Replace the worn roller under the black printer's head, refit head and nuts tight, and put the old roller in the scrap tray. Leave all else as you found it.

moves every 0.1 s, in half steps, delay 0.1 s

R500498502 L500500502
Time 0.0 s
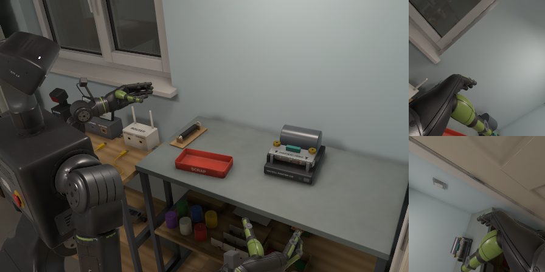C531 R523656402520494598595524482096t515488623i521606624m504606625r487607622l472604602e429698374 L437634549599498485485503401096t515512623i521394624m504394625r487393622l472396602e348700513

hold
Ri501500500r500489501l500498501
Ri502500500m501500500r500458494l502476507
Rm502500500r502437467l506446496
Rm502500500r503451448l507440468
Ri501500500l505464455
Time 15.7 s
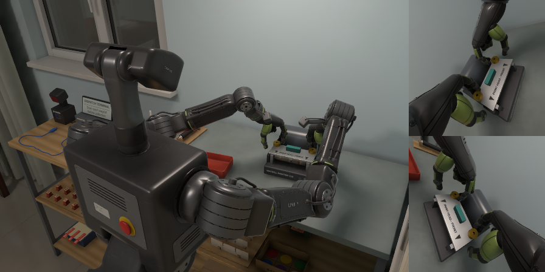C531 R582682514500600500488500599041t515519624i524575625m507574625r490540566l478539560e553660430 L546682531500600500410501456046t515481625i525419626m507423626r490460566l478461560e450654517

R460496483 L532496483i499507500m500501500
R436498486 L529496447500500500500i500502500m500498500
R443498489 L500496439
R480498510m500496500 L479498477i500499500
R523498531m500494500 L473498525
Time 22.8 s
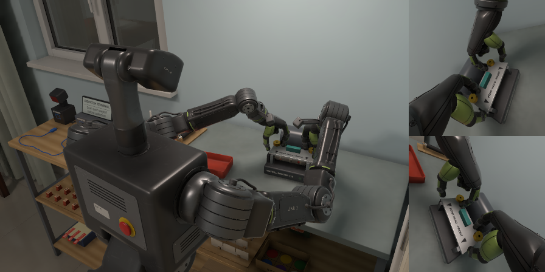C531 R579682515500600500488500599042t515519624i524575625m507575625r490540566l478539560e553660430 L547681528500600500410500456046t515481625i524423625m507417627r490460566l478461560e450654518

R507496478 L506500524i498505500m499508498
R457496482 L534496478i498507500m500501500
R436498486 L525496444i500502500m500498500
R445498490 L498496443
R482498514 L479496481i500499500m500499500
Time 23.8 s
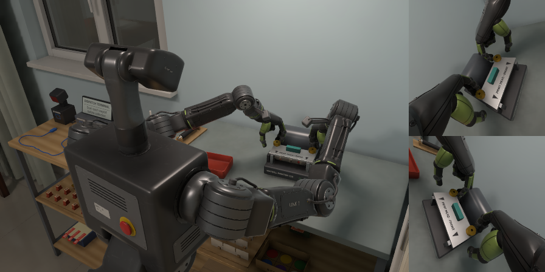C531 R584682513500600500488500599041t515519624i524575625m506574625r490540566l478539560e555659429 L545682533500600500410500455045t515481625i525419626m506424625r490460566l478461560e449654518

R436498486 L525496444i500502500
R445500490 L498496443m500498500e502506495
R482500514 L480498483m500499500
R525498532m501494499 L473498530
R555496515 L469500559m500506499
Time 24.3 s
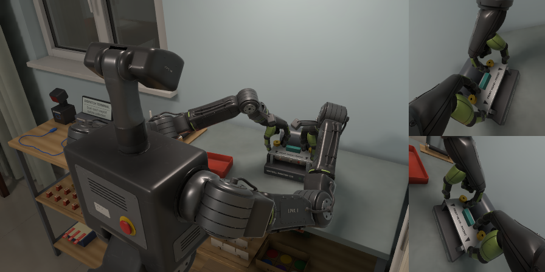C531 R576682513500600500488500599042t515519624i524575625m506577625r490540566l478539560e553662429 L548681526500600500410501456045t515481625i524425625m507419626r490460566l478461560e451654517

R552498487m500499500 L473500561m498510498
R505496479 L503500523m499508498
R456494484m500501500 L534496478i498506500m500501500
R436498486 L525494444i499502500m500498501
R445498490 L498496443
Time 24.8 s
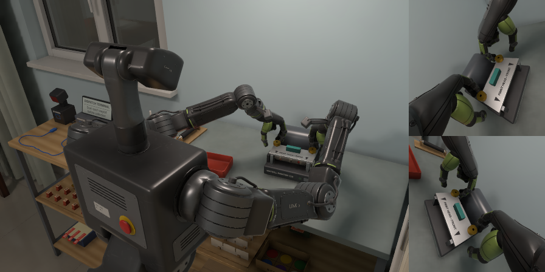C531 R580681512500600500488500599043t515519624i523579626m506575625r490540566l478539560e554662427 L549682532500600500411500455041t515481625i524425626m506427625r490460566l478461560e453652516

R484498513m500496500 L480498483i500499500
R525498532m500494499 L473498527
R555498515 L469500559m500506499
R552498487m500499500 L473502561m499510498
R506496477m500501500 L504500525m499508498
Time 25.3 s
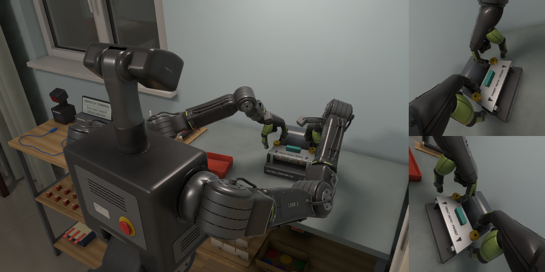C531 R583682514500600500488500599041t515519624i524575625m506574625r490540566l478539560e555659429 L546681532500600500410500456046t515481625i525419626m507423626r490460566l478461560e450654518

R457494482 L534496478i499507499m500501500
R436498486 L525494444i500502500m500498501e528496485
R441498485 L499496437e504506495
R461500491 L489496461m500499500
R482498496m501493499
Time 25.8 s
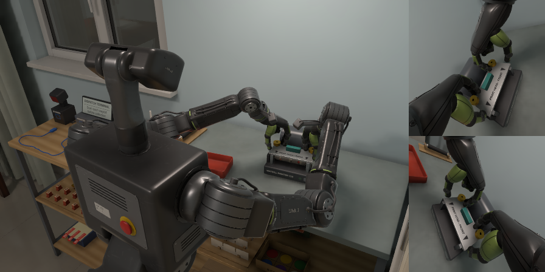C531 R574681511500600501488499599044t515519624i524575625m506581626r490540566l478539560e553666426 L549681525500600500411500455043t515481625i524425626m506422626r490460566l478461560e453653516

Ri501502500 Li501498500m500503499
Rm500495499 L499500498
R500500504m499496500 L496500502m500504499
R519500524i502504501 L487500523i501497500
R541500535 L478500545i501496500m499505499
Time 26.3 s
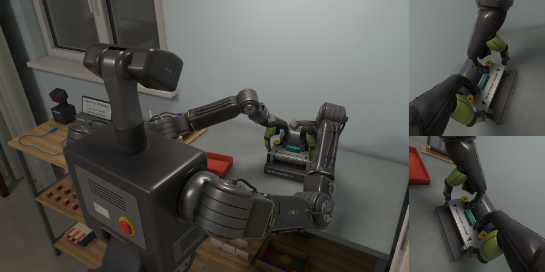C531 R573681511500600500488500599040t515519624i523573625m507574625r490540566l478539560e552665427 L548681524500600500411500455042t515481625i524426625m507422626r490460566l478461560e452654516

R559498514 L469500563i500498500m498506498
R553496489i499500500m500501500 L471500562i500501500
R505494479i499499500m500502500 L504498521m499508498
R457494482m500502500 L534494478i498506500m500499501
R438498485 L525494444i499502500
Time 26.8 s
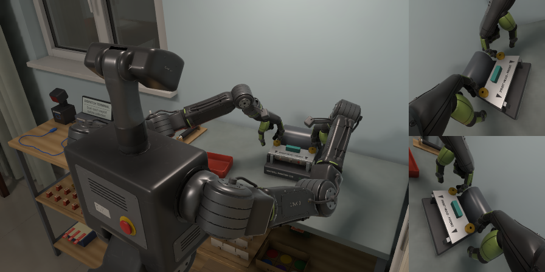C531 R582681512500600500488500599043t515519624i523578626m506574625r490540566l478539560e554662427 L547682533500600499411500455040t515481625i524424625m506428624r490460566l478461560e453652517

R448498491i500495499m500501500 L498496443i499500500m501497501
R485500514 L479498481i500499500
R525498532i500499500m501494499 L472498528
R555496515i500501500 L468498557m499506499
R552498487m500499500 L473500561m498509498
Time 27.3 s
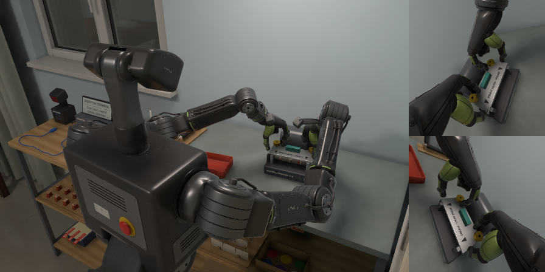C531 R579681515500600500488500599041t515519624i523575625m506575625r490540566l478539560e554660430 L547681528501600500410501456046t515481625i524423626m508417626r490460566l478461560e450654517

R506498477 L506500524i499505499m499508498
R458496484m500501500 L534496478i499507499m500501500
R437496487 L525494444i500502500m500499501
R445498490i501495500 L498496443m500498501e503504496
R482498514 L480498483i500499500
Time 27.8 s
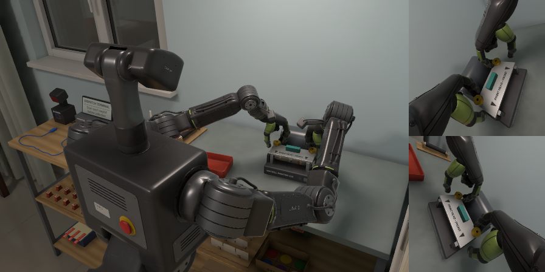C531 R576681511500600501488499599045t515519624i523577625m506580626r490540566l478539560e553665426 L550681527500600500411500455042t515481625i524425625m506424626r490460566l478461560e453653516

R525498532m500494499 L473498530
R553496515 L468500559m499505499
R552498487m500499500 L472500559m498509498
R507496478 L504500525m499508498
R457496482 L535496477i499507500m500501500
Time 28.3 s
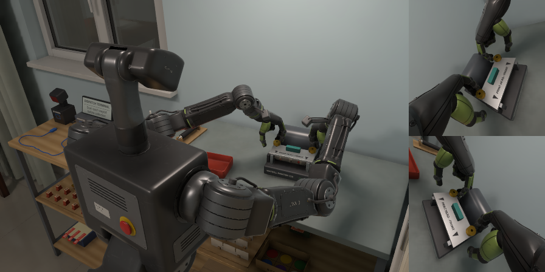C531 R584682513500600500488500599041t515519624i524575625m506575625r490540566l478539560e555659429 L545681533500600500411500455045t515481625i525419625m506424625r490460566l478461560e449653519

R436498486 L527496443i500502500
R445498490 L498496443m500498500
R482498514 L478498484i500499500m500499500
R525498532m500494499 L473498530
R555498515 L468500559m499506499
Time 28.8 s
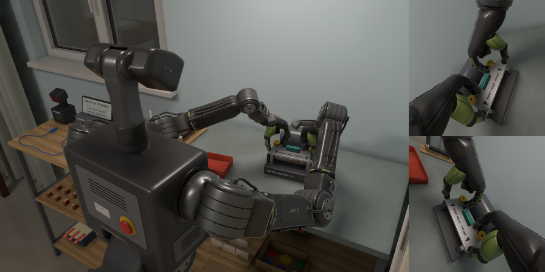C531 R575681512500600500488500599043t515519624i524575625m506577626r490540566l478539560e553664427 L548681525500600500411500455044t515481625i524425625m507420626r490460566l478461560e452654516

R552498487m500499500 L472500559m499509498
R506496477m500501500 L505500522i498505500m499508499
R456494484 L534496478i498507500m500501500
R436498486i500499500 L525496444i500502500m500499501
R445498490 L498496443
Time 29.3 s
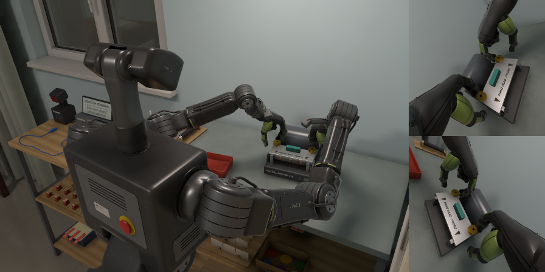C531 R578681512500600501488499599044t515519624i524579626m506576625r490540566l478539560e553664426 L549681530500600500411500455041t515481625i523425626m506427625r490460566l478461560e454653516

R484500513m501496499 L480496483m500499500
R527498531m500495499 L473498530i500499500
R555498515m500496500 L469500559m500506498e474490520
R550498488m500499500 L473500561m498510498
R505496479m500501500 L504500525m499508498
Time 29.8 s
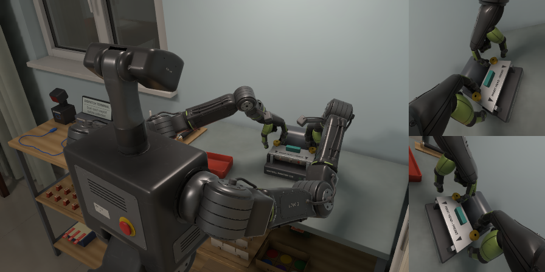C531 R583682514500600500488500599041t515519624i524575626m506574625r490540566l478539560e555659429 L546681532500600500410500456046t515481625i525419626m507423625r490460566l478461560e449653519

R456494484 L534496478i499506499m500501500
R438498485 L527494443m500498501
R450498490 L498496443i500501500
R488498515m500495499 L480498483i500499500
R530498532m500495499 L474500529
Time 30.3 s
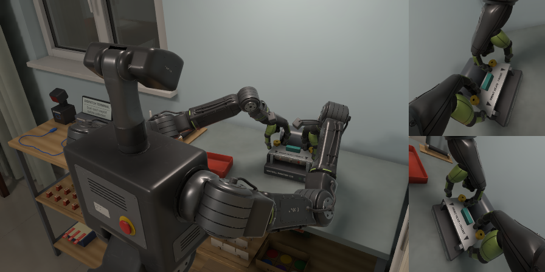C531 R574681511500600500488500599043t515519624i524575626m506578625r490540566l478539560e553664427 L549681525500600500411500455044t515481625i524425625m506420626r490460566l478461560e452653516

R555498515m500497500 L469500559m500507498
R550498488m500499500 L472500559m499509498
R504496478m500501500 L503500523m499507498
R457494482 L534498478i499506500m500501500
R438498485 L525496444m500498501
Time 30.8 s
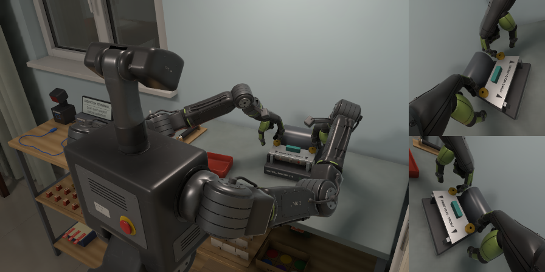C531 R581681512500600500488500599043t515519624i523578626m506575625r490540566l478539560e554662427 L547681533500600500411500455041t515481625i524424625m506427624r490460566l478461560e453652516

R450498490 L498496443i500501500
R488500515 L480496483
R530498532m500495500 L474498529i500499500m500504499
R555498515m500497500 L469500559m499507498
R550498488m500499500 L472500559m498510498e480490517
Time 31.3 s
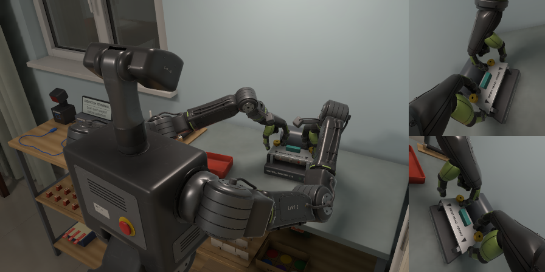C531 R579681515500600500488500599041t515519624i524575626m506575625r490540566l478539560e554659429 L547681528500600500410500456046t515481625i524424625m507418626r490460566l478461560e451654517

R504496478m500501500 L504498521m499508499e510484502
R457494482m500501500 L533496481i498507500m500501501
R438496485 L532494475i500502500m501498501
R450498490 L511496490
R487500514m500495499
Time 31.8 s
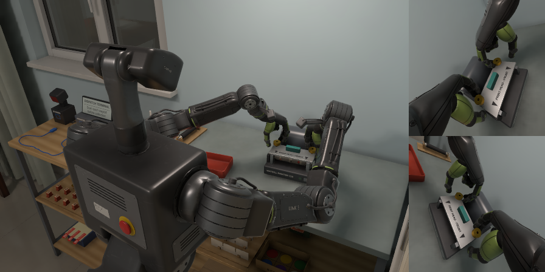C531 R577681511500600501488499599044t515519624i524576626m506580626r490540566l478539560e554664426 L550681531500600500411500455041t515481625i523425626m506426626r490460566l478461560e454651516

R521498532m500495499
R521496527
Rm500499500
Rm500501500
hold
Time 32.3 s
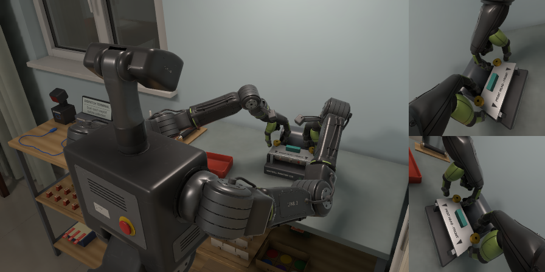C531 R578681516500600500488500599041t515519624i524575626m506574625r490540566l478539560e553660430 L550681531500600500411500455041t515481625i524425625m507425626r490460566l478461560e454651516

hold
R499498498500502500500t500501500i500498500m500499500 L497498499500502500500t500498500i500501500m500502500
R500500500500514500500t500512500i500487500m500489500 L498500501500514500500t500487500i500512500m500513500
R497502499500524500500m500489500 L498500501500524500500
R496500500500518500500t500511500i500493499m500488500 L497500499500518500500i500509500m500505500
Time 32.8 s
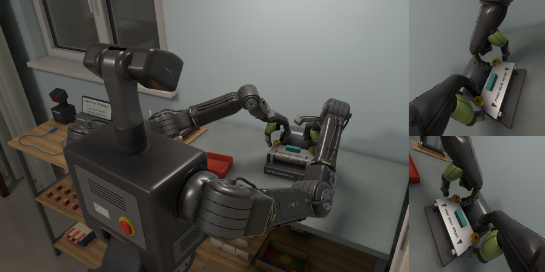C531 R578681516500600500492500600035t515522624i524571626m506572625r490540566l478539560e553661429 L550681531500600500409500459034t515478625i524429626m507429626r490460566l478461560e454651516

Rt500503500i500495499m500495500 Lt501497498i499500499m499502498r500500499l500500499
Rt501502499i500497499m500499499 Lt501491496i499502498m499506496r500500497l501500497
Rt501509497i499494499m500497498r500501498l500501498 Lt502486495i499506498m499509496
Rt502516495i499493498m500495497r500500497l501500497 Li499506498r500500497l501499497
R496498497502498499500r500500497l501501497 L497496499499498498500t501487496i499507498m500509497r500500497l501499497
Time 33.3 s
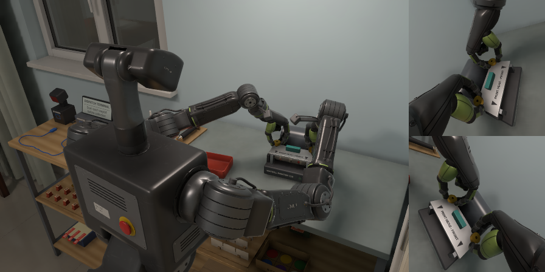C531 R578682516500600500500500600020t515528624i524562625m506564625r490540565l478539559e552663429 L550682531500600500406500466018t515468623i523436625m506434625r490460564l479461558e454651517

R496496497502486499500t502515496i499492498m499494498r500500497l501501497 L497496499499484498500t500490498i499505499m500508498r500500497
R497496499500470500500t502515496m499493498r500500497 L497496499500470500500t500490497r500500497l500500498
R497496499498462501500t502516496i498491498r500500497l500500498 L499496498500464500500r500499497l500500498
R497494499500462500500t502516495i498491497r500500497l500500498 L497494499500462500500m500508497l500500498
R496490497500466500500t502517495i498490497m500493497l500500498 L497490499500464500500
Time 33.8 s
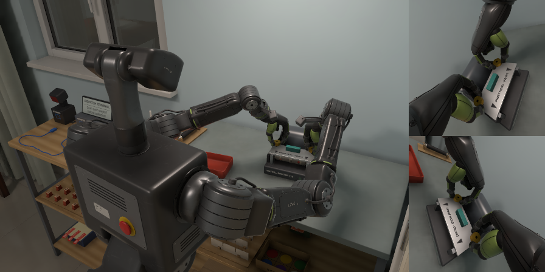C531 R578681516500600500482500598018t515530624i524562626m506563625r490540560l479540555e553660430 L550681531500600500413500450018t514468624i523437625m506435625r490460559l479460554e455652516

R496486497500472500500t502518494r500501497l500501498 L497484499502472499500t501488497m500508497r500499498l500499498
R496482497500484500500l500501498 L497478499502484499500t501486496i499506498m500509496
R496482497i498489496m500492497l500501498 L496474500t501484495i499507498m499510496
R495486498t501518494r500501499 Lt501483494m499511496r499499499l500499499
Rt501519494 Lt502491497i500504499
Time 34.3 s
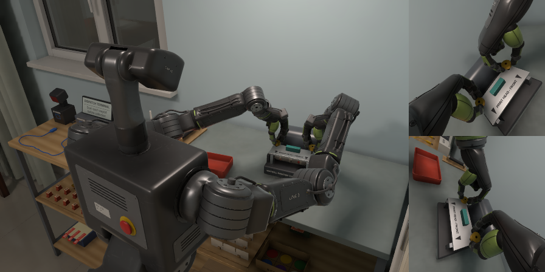C531 R578679515500600500463500593018t515530624i524562626m506563625r490541557l478541552e554654433 L551678531501600500426501433007t515461622i523441624m506438624r490459557l478459551e457650514

Rr499502499 Lt501495498i500504499m500504499r500498499
R500498500 Lt499513505i501497502m501495503r500502510l501503509
Rt503520493 Lt500507503m501497502r500502509l501503508
Lt499511504m500496503r500501508l500501507
Lt500508502i500496501m500495501r500500502l500500502
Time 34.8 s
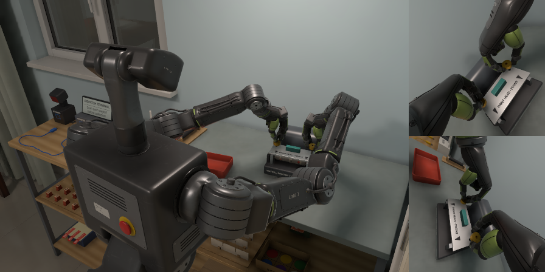C531 R578678516500600500463500593017t514530624i524562626m506563625r490543556l478542551e554653433 L550678531500600500425500433005t515461622i523441625m506442624r490460563l479461557e457650514

Lt500519502i500485501m500484501r500500501
Li500485500m500485500
Lt500511500
hold
hold
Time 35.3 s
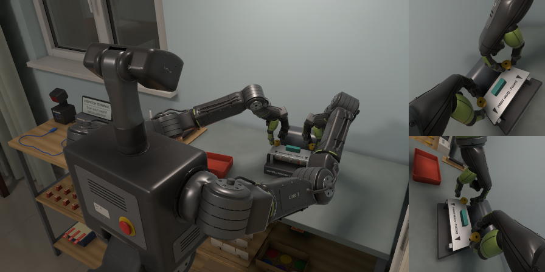C531 R578678516500600500463500593017t515531624i524563626m506563625r490543556l478542551e554653433 L550678531500600500425500433041t515481625i523425625m506425625r490460566l479461559e457650514

hold
hold
hold
Rt502519494i498488496m500491496 L497502499500510500500
L496512502500524500500
L495514503500532500500
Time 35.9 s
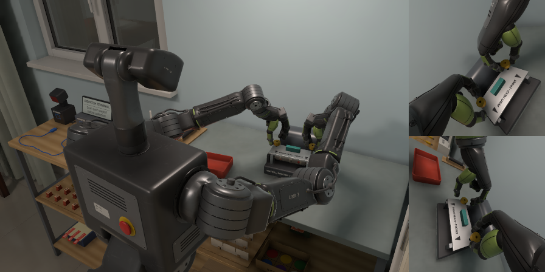C531 R578678515500600500463500593017t514530624i524562626m506563625r490543556l478542551e554653433 L550679531500600500422500437042t515481625i523425625m506425625r490460566l479461559e457650514

Rt502518494 L496512500500534500500
Rt501513496i499491497m500494498 L493506479500526500500
L488502450
L483498466
L477498512
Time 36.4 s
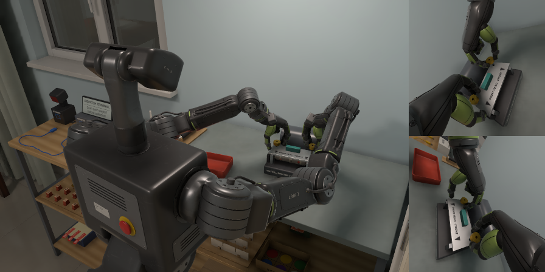C531 R578678516500600500463500593018t514530624i524562625m506563625r490543556l478542551e554653433 L549681525500600500411500455044t515481625i523425625m506421626r490460566l479461559e453653516

L471498549m500505499
L466498565m499508499
Rt502515496 L491498539m499509499
L527498495i499507500m500502500
Ri498491497m500493497 L534496453m500499500
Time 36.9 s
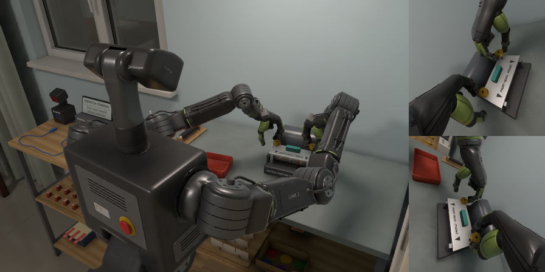C531 R577678516500600500463500593018t514530624i524562625m506563625r490543556l478542551e554653433 L547681533500600500411500455041t515482625i524424625m506427625r490460566l479461559e452653517

Rt502516495 L510498436i500501500m500498500
L486498464
Rm499493497 L475498513i500499500e481500512
L469498550m500505499e476492519
L466500565m499508499
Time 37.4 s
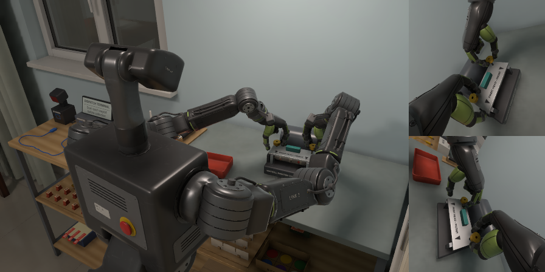C531 R578678515499600500463500593018t514530624i524562625m506563625r490543556l478542551e554653433 L547681529500600500410500456046t515482625i525422626m507419626r490460566l479461559e451654517

L491500539m499509499
L528498497i498507500m499502500
L535496455i499503500m500499500
L510496436i500501500m500498500
L483498464
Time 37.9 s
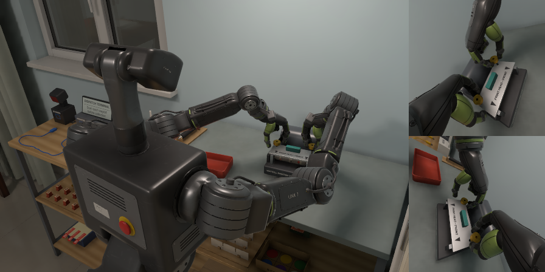C531 R578678516500600500463500593018t514530624i524562625m506563625r490543556l478542551e554653433 L550681527500600500411500455043t515482625i523425626m506423626r490460566l479461559e454653516

L473498514i500499500
L470498551m500504499
L465500568m499507499
L491500534m499508499
L528498490i500506499m500502500
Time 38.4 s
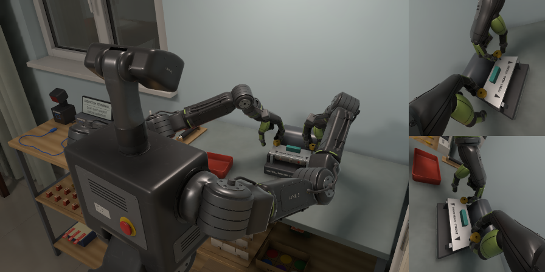C531 R578678516500600500463500593018t514530624i524562625m506563625r490543556l478542551e554653433 L545681534500600500411500455042t515482625i524423626m506426625r490460566l479461559e450653518

L539494471m500499500
L520496483i500501500
Li500499500
hold
hold
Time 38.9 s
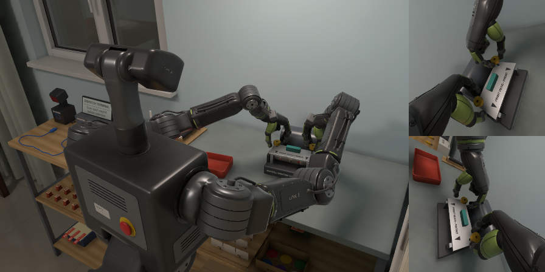C531 R578678515499600500463500593018t514530624i524562625m506563625r490543556l478542551e554653433 L550681531500600500411500455042t515482625i524425625m506425625r490460566l479461559e455652515

hold
L497498499499514498500t500491500i500508500m500508500
L497500499499526498500t500488500i500511500m500512500
L498500501500520500500t500488500i500512500m500512500
L497498499t500498500i500501500m500501500
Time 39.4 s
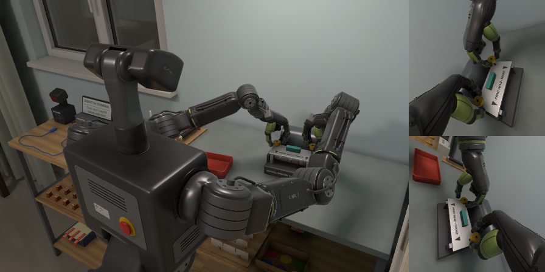C531 R578678516500600500463500593018t514530624i524562625m506563625r490543556l478542551e554653433 L550682531500600500406500466021t515471625i524435625m506435626r490460566l479461559e454652516

Lt501493498i499502499m500502498r500500499l500500499
Lt501485495i499505498m500506497r500500497l501500497
Lt502481493i499509497m499509496
Rt503516495i498490497 L497498499500498500500t501483494r500500497l501499497
L499496498500484500500t501483494i498510497m500511496r500500497l501499497
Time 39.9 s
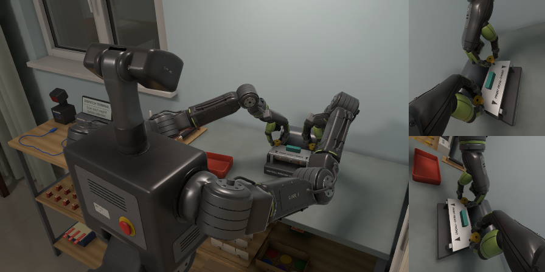C531 R578678516500600500463500593018t514530624i524562625m506563625r490543556l478542551e554653433 L550681531500600500406500466018t515468623i524435625m506435625r490460563l479461557e454652516

L499496498500470500500t501486496i499509498m500509497e507496496
L499496498500464500500t501489497i499507499m500507498r500500497l500500498
Rt502517495i498489496 L497494499502464499500l500500498
Rm500493497 L497490499500466500500r500499497l500500498
Rt502518494 L497488499500472500500l500499498
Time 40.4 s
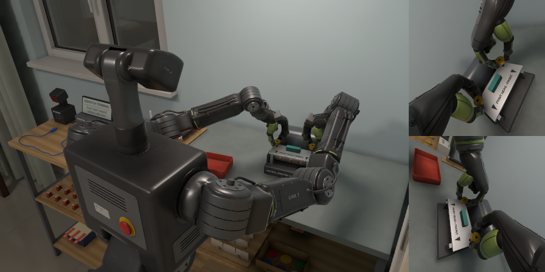C531 R578678515500600500463500593018t515530624i524562625m506563625r490543556l478542551e554653433 L550681531500600500421500439018t515469624i524436625m506435625r490459558l479460553e456652515

L499484498500482500500
Rt502519494i498489496 L497484499r500499499l500499499
Ri498488496m500492497 L498486501
hold
Rt502520494 Lr499499499l500499500
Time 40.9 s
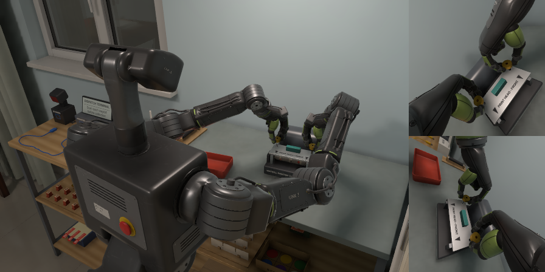C531 R578678515500600500463500593017t515530624i524562625m506562625r490543556l478542551e554653433 L550678531500600500426500433018t515469624i524436625m506435625r490458557l478459551e458650514

hold
L496498497
hold
Lt502486496i499510497m500505499
Lt502485496
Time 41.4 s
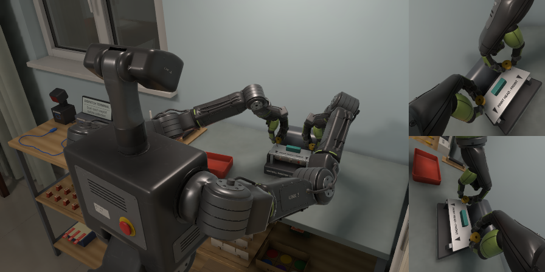C531 R578678515500600500463500593017t515530624i524562625m506562625r490543556l478542551e554653433 L550678531500600500426500433016t515468624i524435626m506439624r490457556l478458551e458650514

Li498511497
Lt502484495
R498496496 L496496500m500505498
R506490490500502500500 L484492504500504500500i498512496
R518484477500506500500 L465488507500508500500t503483494
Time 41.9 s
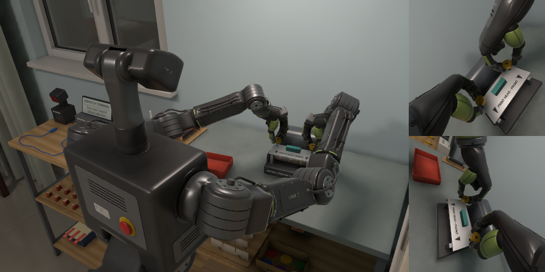C531 R579678515499600500463500593017t515530624i524562625m506563625r490543556l478542551e555653433 L549678531500600500425500434016t514468624i524435626m506439625r490457556l478458551e457650515

R538488456500514500500 L435492513500514500500
R556502438500520500500 L413502515500520500500t503482494
R553534441500522500500 L418534515500522500500t503481494i498513496m500506498e412532530
R539566457499522498500 L438564511500522500500
R520588478499518498500 L468586508500518500500
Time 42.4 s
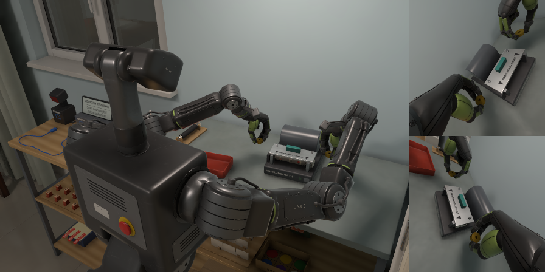C531 R590681503500600500477500597017t515530624i524562625m506563625r490543556l478542551e559658424 L533682535500600501416500446016t514468624i524436626m506439625r490457556l478458551e441656521

R507590492500514500500 L488590504497514499500t504481493
R499576498500510500500 L497576499498510501500
R497554499499506498500 L497554499500506500500
R496530500 L499530498
R495516498 L497514499
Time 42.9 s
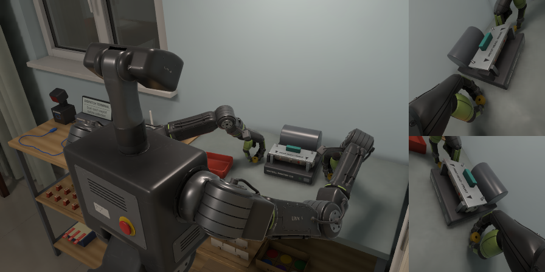C531 R592701501500600499488501599017t515530624i524562625m506563625r490543556l478542551e556668418 L530701535500600500411500455015t515467624i524435626m507439625r490457556l478458551e433665520

R497506499t501520494 L499506498
R499504498 L499504498
hold
hold
Rt501515495i498491497m500494497 Lt502486495i498511496m499505498
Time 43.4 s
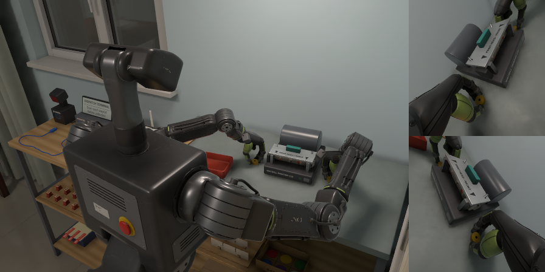C531 R591703501500600500487500599017t514530624i524562625m506563625r490543556l478542551e555669418 L530703535500600500411500455015t515467624i524435626m507439625r490457556l478458551e433666519

R497496499t500505499i499497499m500498499 Lt501495499i499504499m500502499
Rt500499500i500501500m500501500 L497496499t500501500i500499500m500499500
R497492499500502500500t500497500i500503500m500503500 Lt500503500i500496500m501496500
R497478499502504499500t500496500i500505500m500505500 Lt500504500i500495500m500495500
R499458498502508499500t501493500i500509500m500508500r500498504l500498504 Lt500513500i500488500m500487500r500501502l501502502
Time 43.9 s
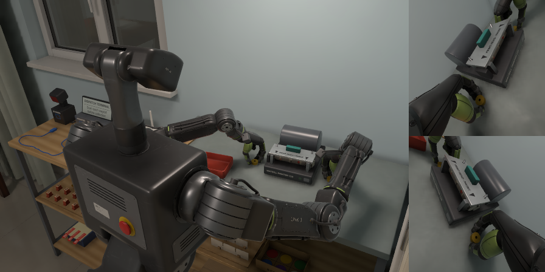C531 R591702501500600500489500599024t514526624i524565625m506566625r490543556l478542551e555669418 L530703535500600500411500455023t515471624i524432626m507435625r490457556l478458551e433666519

R499430498500514500500t501496500i500507500m500505500r500499504l500499503 Lt500511500i500492500r500502506l500501503
R497408499500520500500i500503500r500498507l501498506 Lt500507500i500496499r500502506l501502506
R489398505500524500500l501499504 Lr500500502
R479402511500526500500r500500503l501499504 Li500501500r500500502l500500503
R456430527500530500500r500500502 Lr500500502l500500502
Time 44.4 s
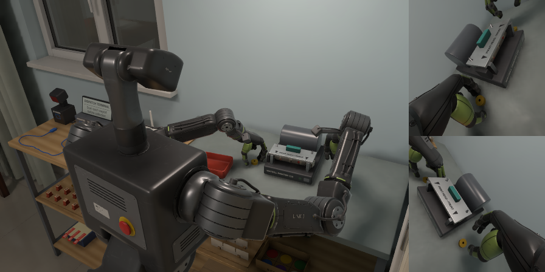C531 R590680503500600500507500600034t515522624i524571625m506571625r490540563l479539558e558664420 L530703535500600500411500455043t515482624i524424625m507424625r490459562l479460557e433666519

R433460544500534500500r500500502
R417484554500536500500l500500501 Lr500500502
R414492556500536500500r500500501e466506542 Lr500500502l501500501
R418498551500532500500e479494533
R429498546500528500500e490482528 L499496498
